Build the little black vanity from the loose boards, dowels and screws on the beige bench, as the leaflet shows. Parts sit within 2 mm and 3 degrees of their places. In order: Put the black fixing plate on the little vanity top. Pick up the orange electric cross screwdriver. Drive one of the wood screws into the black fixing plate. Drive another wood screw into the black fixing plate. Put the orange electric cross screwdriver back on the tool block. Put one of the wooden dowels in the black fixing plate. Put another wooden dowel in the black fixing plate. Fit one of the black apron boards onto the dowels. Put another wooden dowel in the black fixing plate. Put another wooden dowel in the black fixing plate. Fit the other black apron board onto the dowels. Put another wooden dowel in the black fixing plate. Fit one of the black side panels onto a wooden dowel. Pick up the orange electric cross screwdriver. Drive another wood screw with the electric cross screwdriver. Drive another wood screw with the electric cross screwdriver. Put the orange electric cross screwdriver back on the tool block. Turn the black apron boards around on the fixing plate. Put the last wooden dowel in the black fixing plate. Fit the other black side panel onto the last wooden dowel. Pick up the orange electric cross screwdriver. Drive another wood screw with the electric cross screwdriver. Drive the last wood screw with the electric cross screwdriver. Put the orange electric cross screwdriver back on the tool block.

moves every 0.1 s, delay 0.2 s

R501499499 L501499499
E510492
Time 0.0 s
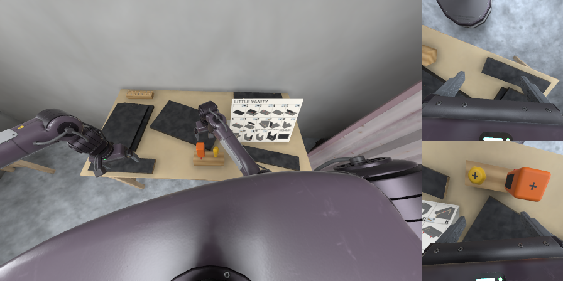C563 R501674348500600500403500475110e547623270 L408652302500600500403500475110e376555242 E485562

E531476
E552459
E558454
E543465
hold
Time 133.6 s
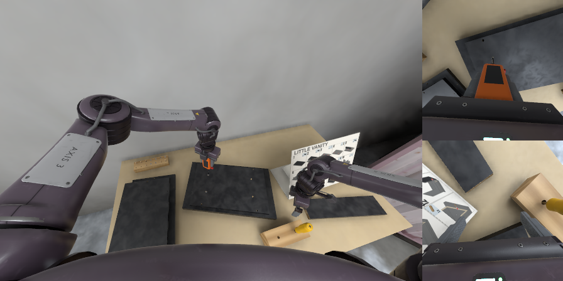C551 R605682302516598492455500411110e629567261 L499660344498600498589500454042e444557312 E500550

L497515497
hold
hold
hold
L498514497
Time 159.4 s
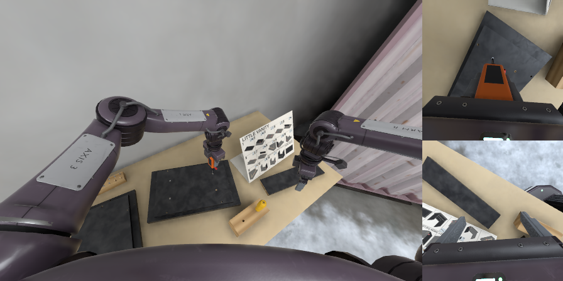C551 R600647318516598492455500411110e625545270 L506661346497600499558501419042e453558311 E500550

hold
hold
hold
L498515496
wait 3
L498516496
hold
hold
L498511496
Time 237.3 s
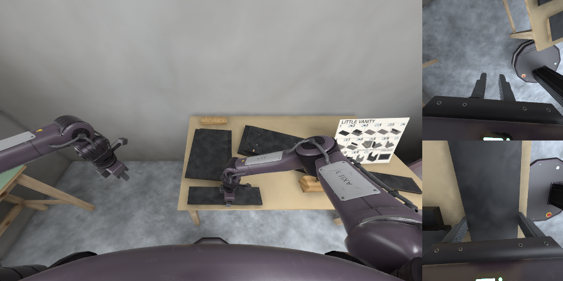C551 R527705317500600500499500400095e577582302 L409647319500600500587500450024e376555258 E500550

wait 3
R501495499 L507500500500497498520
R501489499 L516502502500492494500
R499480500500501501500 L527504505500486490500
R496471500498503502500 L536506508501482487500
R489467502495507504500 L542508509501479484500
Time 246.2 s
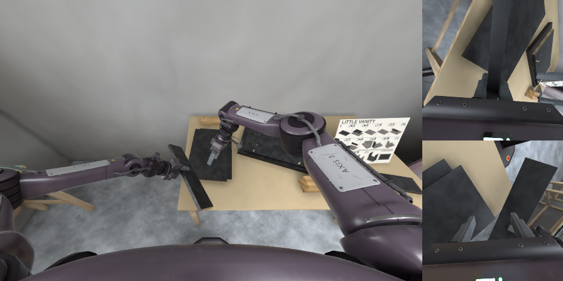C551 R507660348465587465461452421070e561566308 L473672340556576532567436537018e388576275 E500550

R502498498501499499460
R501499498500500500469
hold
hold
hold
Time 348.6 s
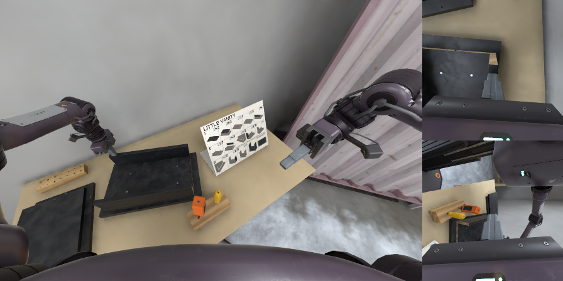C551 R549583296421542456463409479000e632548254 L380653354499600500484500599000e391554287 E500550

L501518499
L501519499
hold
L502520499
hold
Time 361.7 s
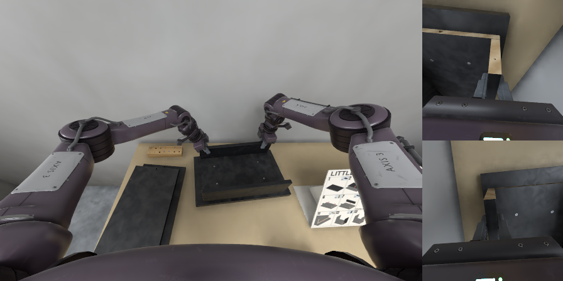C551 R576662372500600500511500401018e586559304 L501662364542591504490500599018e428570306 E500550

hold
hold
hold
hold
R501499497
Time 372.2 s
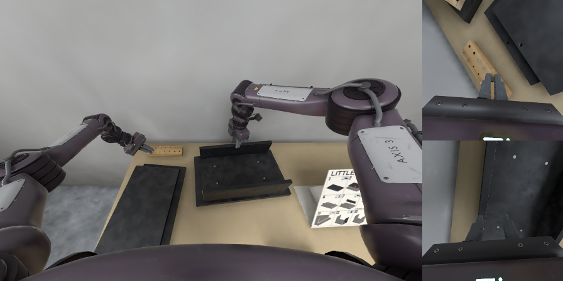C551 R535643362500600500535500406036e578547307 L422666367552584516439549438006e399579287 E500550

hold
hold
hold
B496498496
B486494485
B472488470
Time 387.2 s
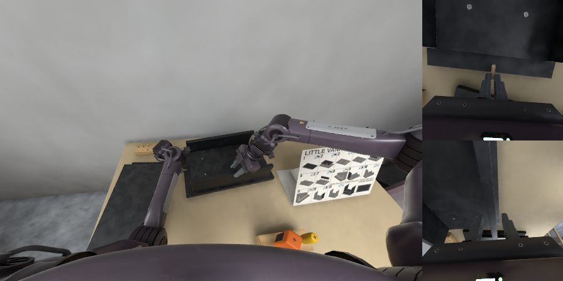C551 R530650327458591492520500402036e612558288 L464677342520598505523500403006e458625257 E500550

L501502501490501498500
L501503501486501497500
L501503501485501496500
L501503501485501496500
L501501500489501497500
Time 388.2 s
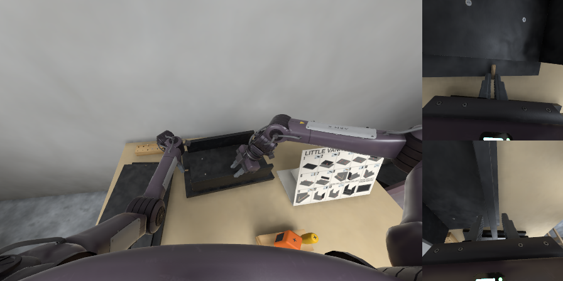C551 R530650327458591492520500402036e612558288 L466679343527592472519466408006e455618275 E500550

R499503499 L501500499
R499507499 L502500499
R500513499 L502499500501500499500
R500518499 L502499500
R499518499 L501500499
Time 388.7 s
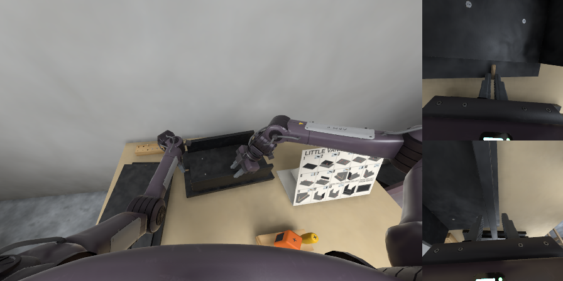C551 R530652327458591492520500402036e612559288 L466680344527592471519466408006e455617275 E500550

R499516500
R499511500
R500505499
R500501498
Re497497503
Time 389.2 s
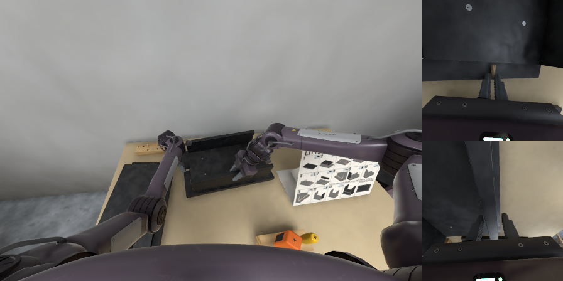C551 R530661327458591492520500402036e610563289 L467680344527592472519467408006e456617275 E500550

hold
R499499500500499500464
hold
R499499499500500500500
hold
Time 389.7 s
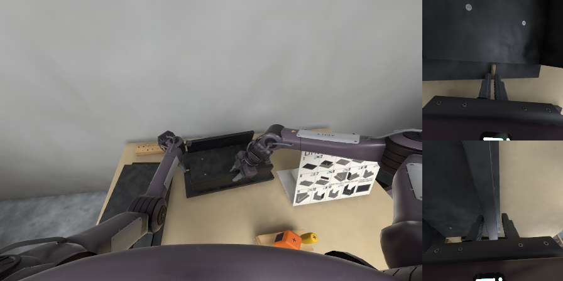C551 R530662327459591491520500402036e609563290 L467680344527592472519467408006e456617276 E500550

hold
hold
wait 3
R499501498
R498502498
R497505497
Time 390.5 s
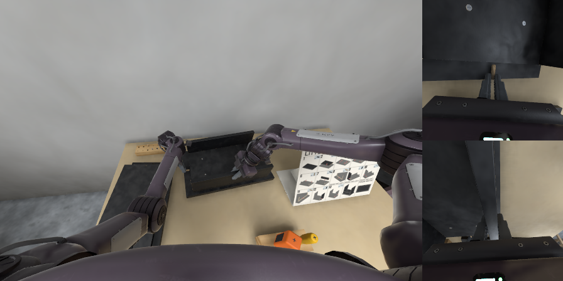C551 R530662327458591492520500402018e610563290 L467680344527592472519467408006e456617275 E500550

R496508497
R495510497
R495511497
hold
hold
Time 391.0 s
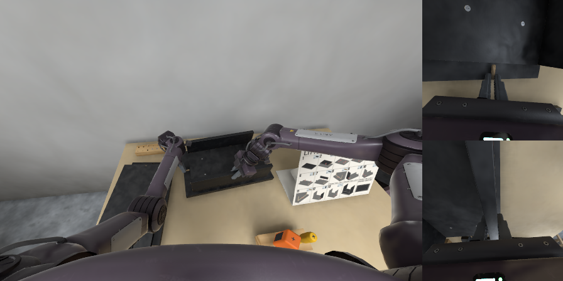C551 R529662328458591492520500402018e608563291 L467680344527592472519467408006e456617277 E500550

hold
hold
L498500500
hold
L498500501
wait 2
L500500500
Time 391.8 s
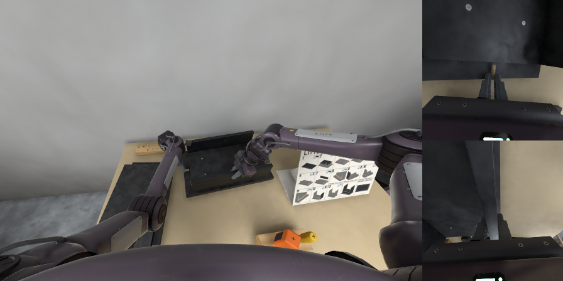C551 R530662329458591492520500402018e608563291 L466680345527592472519467408006e456617277 E500550

L501500500499499500500
L502500501
L502500501
L502499501
L502499501
L502500501
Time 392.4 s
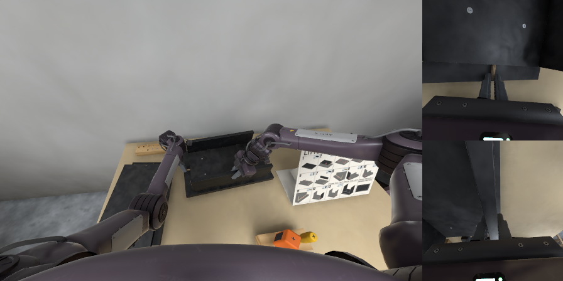C551 R530662328458591492520500402018e608563291 L468680345527592472519466408006e457616278 E500550

L502500501
L501500501
hold
hold
L502500501
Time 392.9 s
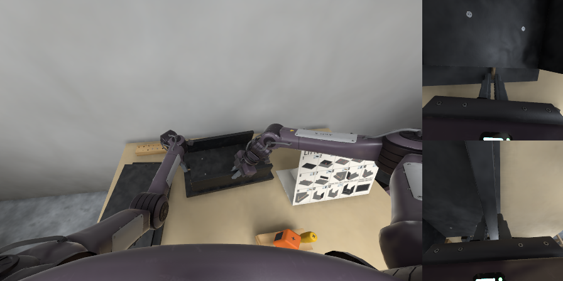C551 R530662329458591492520500402018e608564292 L469680346527592471519466408006e457616279 E500550

L504500502
L507500502501500500500
L509500503
L510500503
L510500503
L509500503
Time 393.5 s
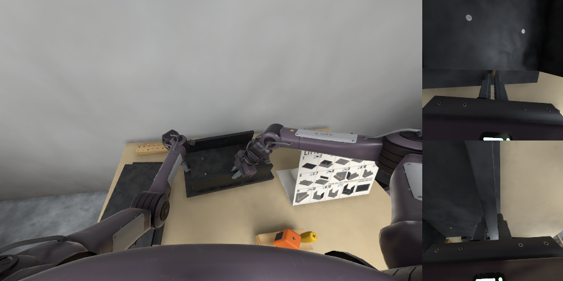C551 R530662329458591492520500402018e609564292 L471680346526592471519466408006e459615279 E500550

L508500503501500498500
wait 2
L506500503
L505500503501500498510
L504500502501499498508
L503500502502499498500
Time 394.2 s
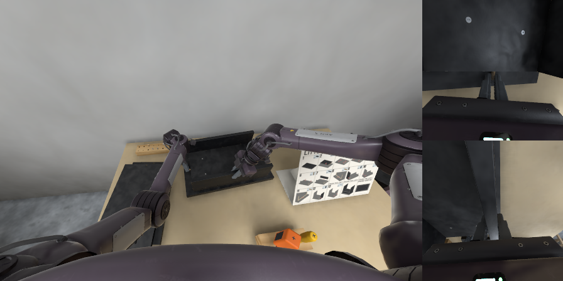C551 R530662329458591492520500402018e609564292 L471680347526592471519465408006e459615280 E500550

L502500502
L499500500
L497500499
hold
L497500499500500500500
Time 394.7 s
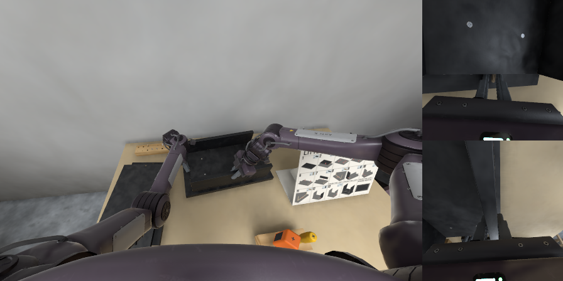C551 R529662328458591492520500402018e608563291 L471680346527592472519467408014e459615279 E500550

L497500499
L494500499499501502500
L491501498499501503486
L489501498500501502500
L490501498500501502500
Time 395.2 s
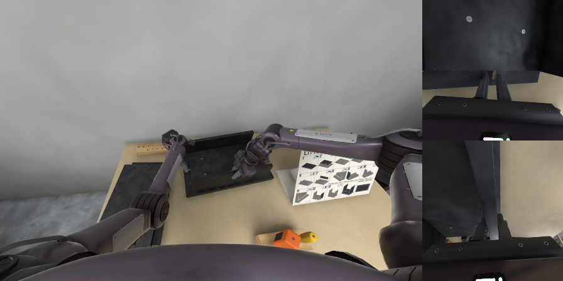C551 R529662328458591492520500402018e608563291 L470680346525593471519466408014e458615279 E500550

L494501499
L498501500
L500501500
L502500500
L502500501
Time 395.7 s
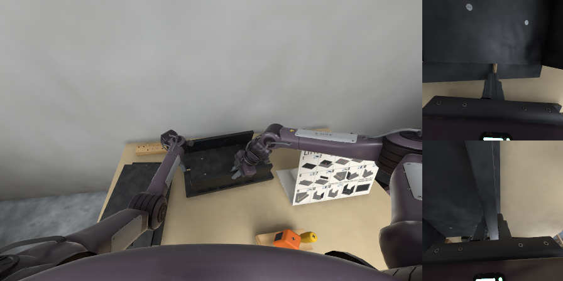C551 R530662328458591492520500402018e608563291 L467681345522593471519467408000e456616278 E500550

L502500501
hold
hold
L503500501
L506500501
L509500502
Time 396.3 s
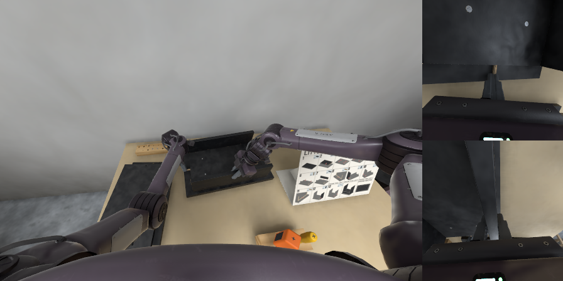C551 R530662329458591492520500402018e609563292 L468681346522593471519467408000e456616279 E500550

L511500502
L513500503
L514500503500500498500
L513500503
L514500503
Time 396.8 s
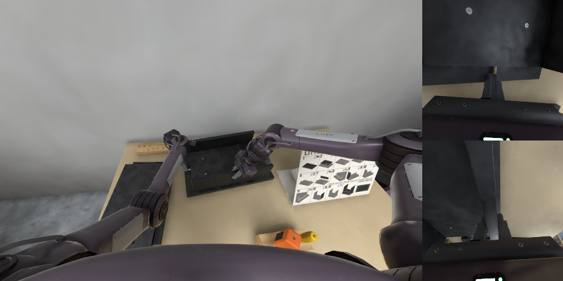C551 R531662329458591492520500402018e609564292 L469681347520593470519466408000e458615280 E500550

L514500503
L515500503
hold
L515500502
L516500501
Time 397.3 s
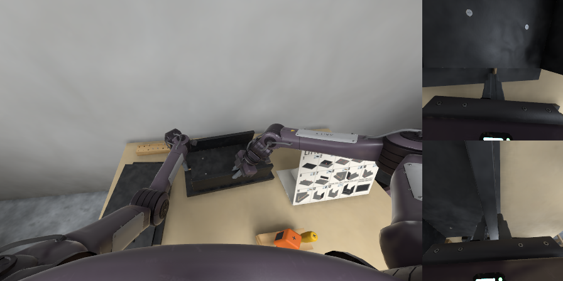C551 R531662329459591492519500402018e610564292 L470681347519593470519466408000e459614281 E500550

L517500502
hold
L517500501
L517500501
L518500501
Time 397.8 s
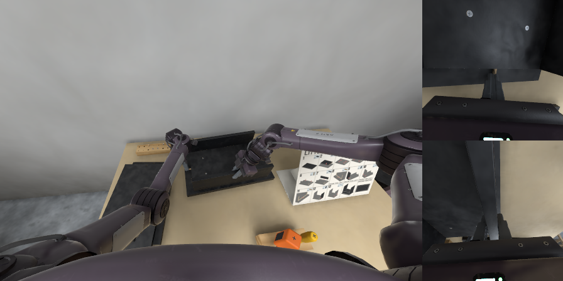C551 R531662329459591492519500402018e610564292 L471681347519593470519466408000e459614282 E500550

hold
hold
L513499499
L509498498501500495500
L504496496
L499494495
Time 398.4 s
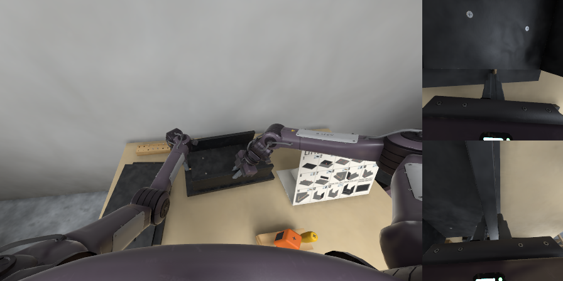C551 R531662329459591492519500402018e610563291 L471681347519593470519466408000e459614281 E500550

L496494495500500496500
L492496496
L492499497
hold
hold
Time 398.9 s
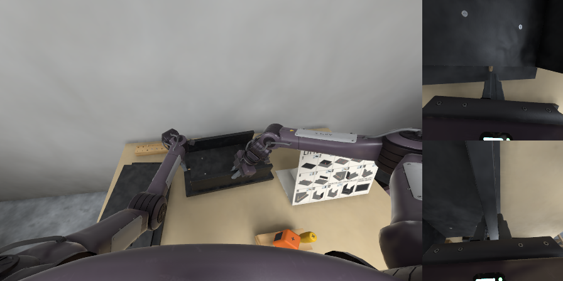C551 R529662329459591492519500402018e608563291 L468679345523593470518466408000e455616278 E500550

L499500500
hold
R494509496
R495507496500499500518
R496505496
R496503496
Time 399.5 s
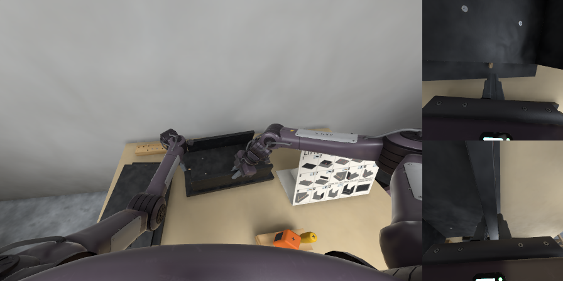C551 R530662328459591492519500402018e608563291 L467679345523593470518466408000e455616278 E500550

R498501497
R501495499
R502496499
hold
R500499500
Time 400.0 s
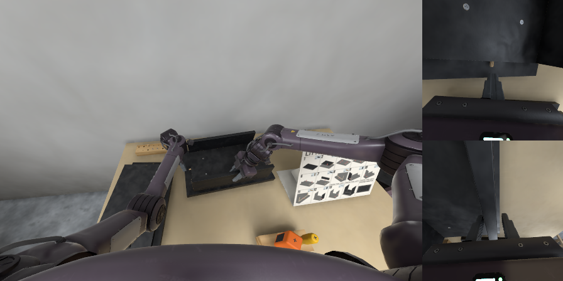C551 R530662327459591492520500402036e610563290 L468679344523593470518466408000e456616276 E500550

R499497500
R499491499
R499484498
R500477498
R500473499
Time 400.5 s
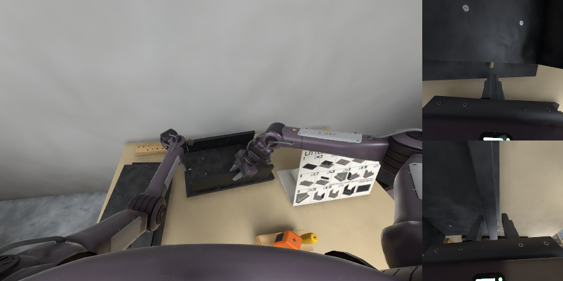C551 R530659327459591492520500402036e610562289 L468679344523593470518466408000e455616276 E500550

R499478499
R499485499
R499493499
hold
R499499499
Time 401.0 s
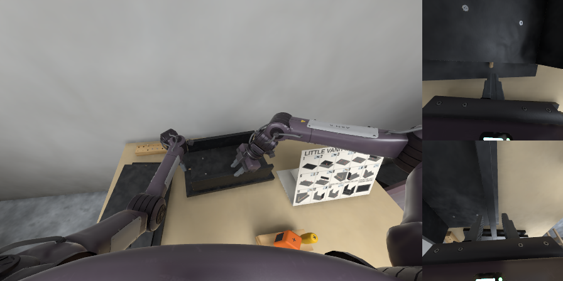C551 R530648327459591492520500402036e612558288 L468679344523593470518466408000e455616277 E500550

hold
hold
R499496499e497493504 L499496499
R500490499e497488503 L499489499e501490503
R499483499e498484502 L499482499e501482503
R499478498e498480501 L499477498e501478503
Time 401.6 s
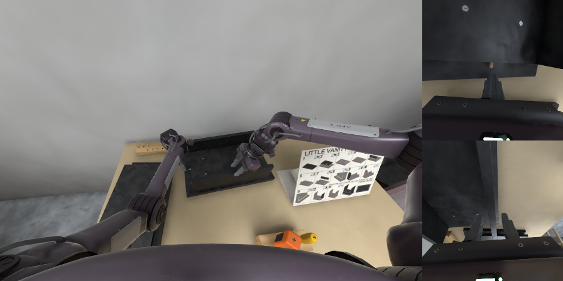C551 R530648327459591492520500402036e612557288 L468679344523592470517466408000e455616277 E500550

R499473498e499477501 L499473498e499477502
R500474498e499478501 L499474498e500478503
R500478499e498480502 L500478498e502477503
R499479499e498480502 L499479499e502477503
R499479499e497480503 L499479499e502477503
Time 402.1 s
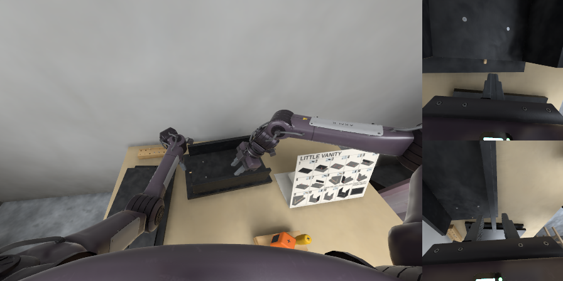C551 R530646327459591492520500402036e613556287 L468676344523593470518466408000e454617276 E500550

R499480499e497480503 L499480499e502477504
R499480499e498481502 L499480498e502478504
R499480499e498481502 L500480498e502478503
R500481498e498481502 L499480499e503478503
R500481499e498481502 L499480499e503477503
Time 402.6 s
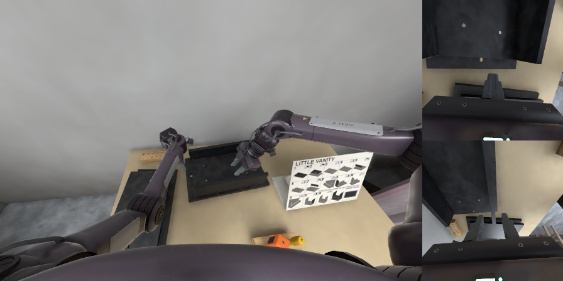C551 R530646327459591492520500402036e613556287 L468676344523593470517466408000e454617276 E500550

R499484499e497482503 L499484498e504476504
R499490499e497488503 L500490498e505481504
hold
hold
hold
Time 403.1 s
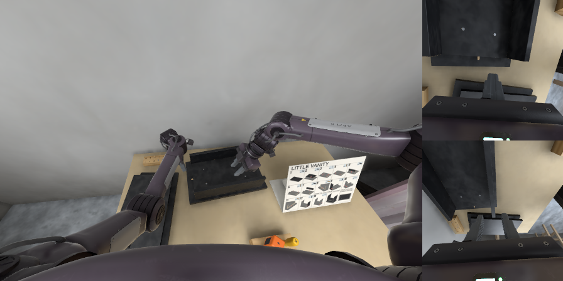C551 R530648327459591492520500402036e612557288 L468678344523593470517466408000e455617276 E500550

hold
hold
B500501503
B501507513
L498499499 B504517529
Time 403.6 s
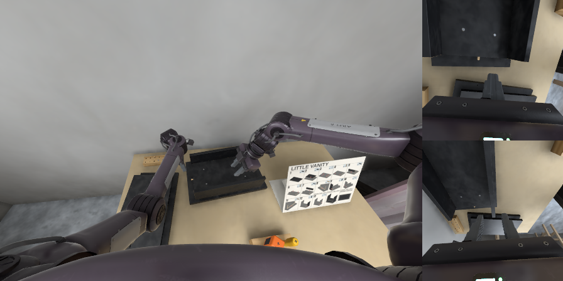C551 R530648327459591492520500402036e612557287 L468678344523593470518466408000e455617276 E500550

B506527545
B507535557
B508539563
B508540565
B507537562
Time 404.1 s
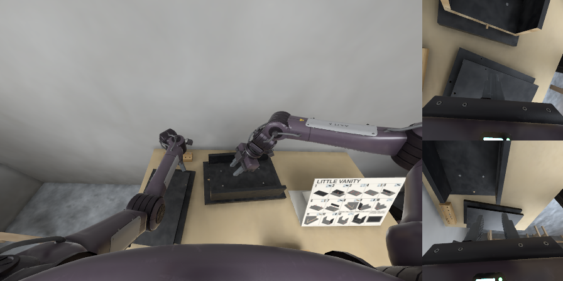C551 R529648327459591492520500402036e614557285 L466679344523593470518466408000e457616277 E500550

B506532553
B505524541
B503515526
hold
hold
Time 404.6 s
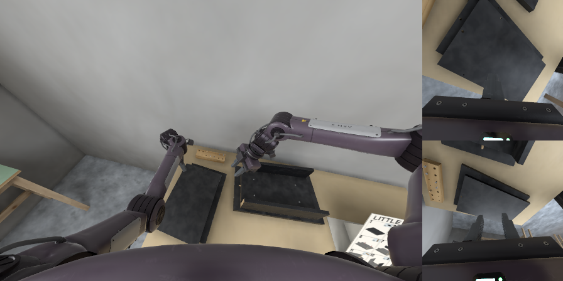C551 R531647327459591492520500402036e616557286 L469678344524592470517466408000e458617276 E500550

hold
hold
hold
hold
hold
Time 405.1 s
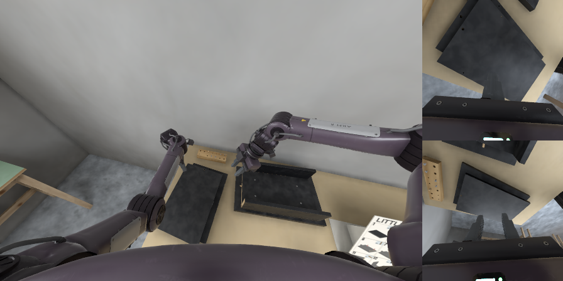C551 R530648327459591492520500402036e611557288 L467678344523593470518466408000e454617276 E500550

hold
hold
hold
L493499495500498500540
L484499490500495500540
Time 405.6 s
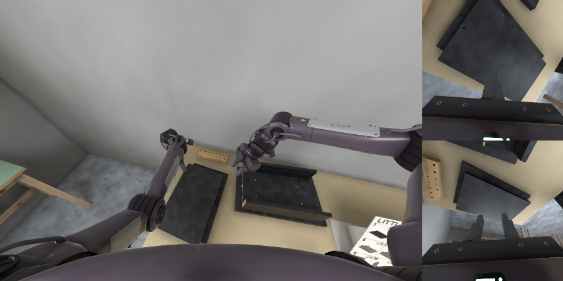C551 R530648327459591492520500402036e612557287 L468678344523593470518466408000e455617276 E500550

L472499484500491500540
L462499479500488500540
L457500475500486500540
L455500474500485500540e483512473
L455499474500485500540e491511472
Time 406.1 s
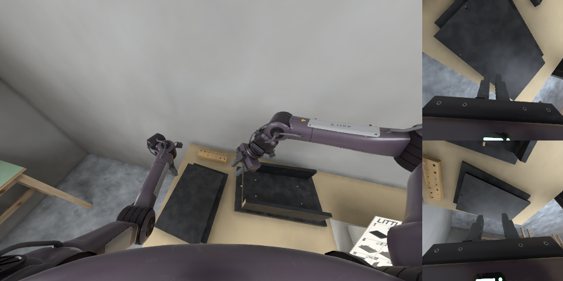C551 R530648327459591492520500402036e612557287 L454678337528593474532466411017e448621269 E500550

L455499474500485500540e495508475
L455500475500485500526e496506479
L456500475500485500500e497504483
L456500475499486500500e497503486
L455499475499486500500e496502490
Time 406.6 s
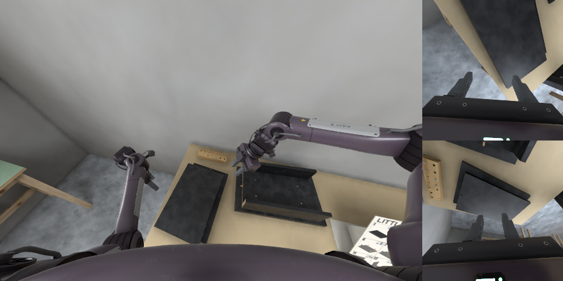C551 R530648327459591492520500402036e612557288 L429678324534593484556466424079e442627254 E500550

L455499474500485501500e495501493
L454499474500485501500e494499495
L455500475500485500500
L455500475500485500500
L455500475500485501500
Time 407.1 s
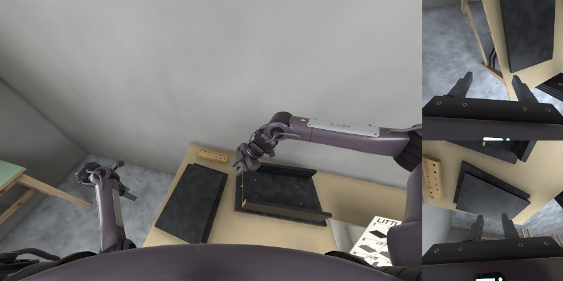C551 R530648327459591492520500402036e613557288 L404678310537593494575466444079e440628247 E500550

L455499475500485501500
L455499475500486500500
L455499475500486500500
L457499476499486501500
L461499478499487501500
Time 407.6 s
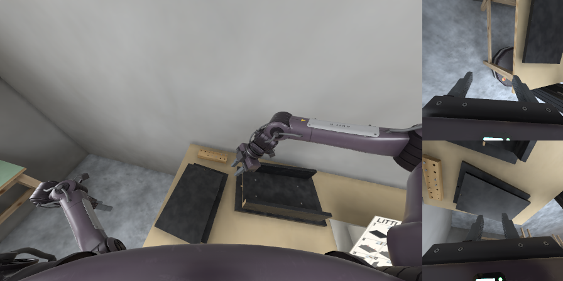C551 R530648327459591492520500402036e613557288 L379678297538592505588466467079e432627248 E500550

L470499483500490500500
L481499489500494500500
L492499494500497501500
hold
hold
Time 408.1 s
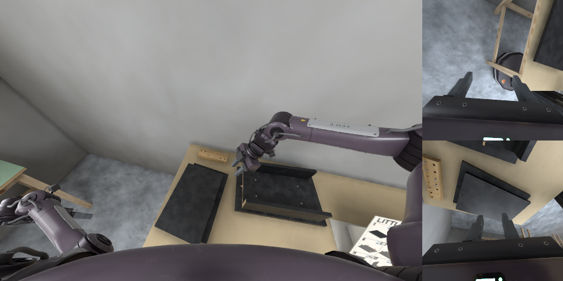C551 R531648327459591492520500402036e613557288 L362678288536593511593466485079e423624251 E500550

hold
hold
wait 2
L502499499
hold
hold
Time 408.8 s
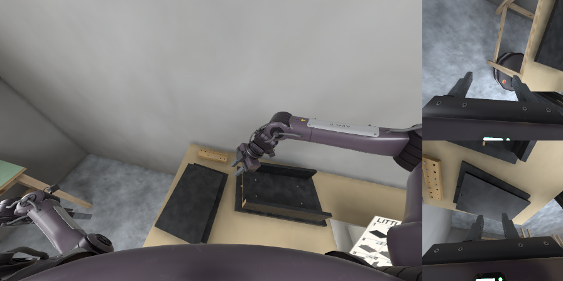C551 R530648327459591492520500402036e613557288 L362678288536593512593466485079e422624250 E500550

hold
R501501499 L501500499
R501505499e499507501 L501504499e500506501
R501512499e499514501 L501511499e500514500
R501519499e499519501 L501518499e500519501
R500523499e498522502 L501523499e500520503
